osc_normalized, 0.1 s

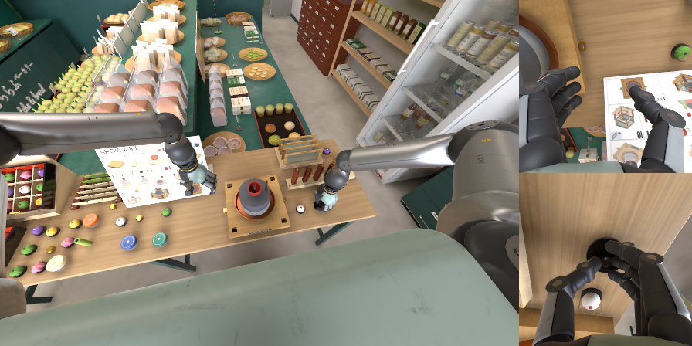R 395 -366 29, -3 -2 -100, -94 -34 4, 13, tips 0 -14 145, 23 9 147, 0 16 147, -23 9 147. L 499 150 187, -1 0 -100, 18 98 0, 67, tips 0 43 145, 23 -41 146, 0 -42 147, -23 -41 146. Base. Camera 125 -15 803, 54 -11 -83, -19 -98 0

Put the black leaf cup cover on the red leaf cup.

[0.000, 0.000, 0.000, 0.000, 0.000, 0.000, 0.79, 0.000, 0.000, 0.000, 0.000, -0.008, 0.000, 0.000, 0.000, 0.000, 0.000, -0.008, 0.000, 0.000, 0.000, 0.000, 0.000, 0.000, 0.000, -0.06, 0.000, 0.000, 0.000, 0.000, 0.000, 0.000, 0.000, 0.000, 0.000, 0.000, 0.000, 0.000, 0.000, 0.000, 0.000]
